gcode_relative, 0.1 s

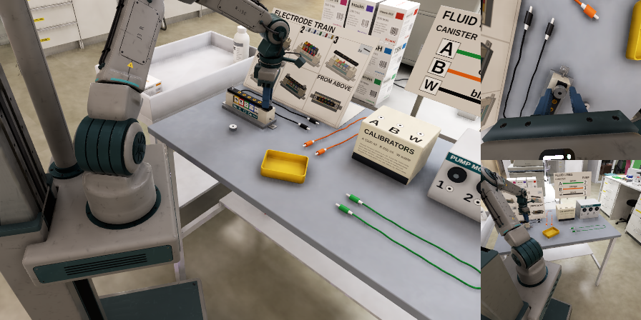R 496 323 87, 0 0 -100, -49 -87 0, 34. Base. Camera 163 -617 637, 20 75 -62, 97 -23 4

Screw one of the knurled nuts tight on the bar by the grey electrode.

G91 G1 X-0.1 Y-0.4 Z-0.1 A0.1 B0.0 C12.1 S33.8
